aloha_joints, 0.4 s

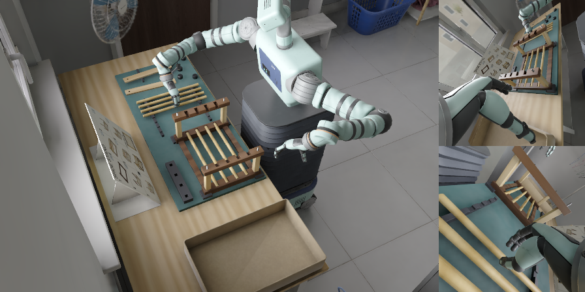R joints 48 51 -27 94 121 -98 -24, 503 -196 57, 0 0 -100, 0 100 0, 22, tips 12 22 104, 18 56 105, 3 57 105. L joints 123 144 -95 118 154 -95 -10, 299 463 281, 0 0 -100, -76 64 0, 81, tips 13 10 103, 18 -89 104, 3 -90 105. Torso joints 188. Base. Camera 962 1222 1489, -28 -58 -76, -90 43 1
[2.140, 2.510, -1.650, 2.052, 2.696, -1.661, -0.179, 1.00, 0.013, 0.010, 0.103, 0.018, -0.089, 0.104, 0.003, -0.090, 0.105, 0.840, 0.893, -0.474, 1.646, 2.119, -1.707, -0.418, 0.28, 0.012, 0.022, 0.104, 0.018, 0.056, 0.105, 0.003, 0.057, 0.105, 0.188, 0.000, 0.000, 0.000]

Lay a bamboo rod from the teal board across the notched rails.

[2.140, 2.511, -1.649, 2.052, 2.696, -1.662, -0.179, 1.00, 0.013, 0.010, 0.103, 0.018, -0.089, 0.104, 0.003, -0.090, 0.105, 0.808, 0.863, -0.478, 1.622, 2.073, -1.681, -0.462, 0.27, 0.012, 0.022, 0.105, 0.018, 0.057, 0.105, 0.003, 0.057, 0.105, 0.187, 0.000, 0.000, 0.000]
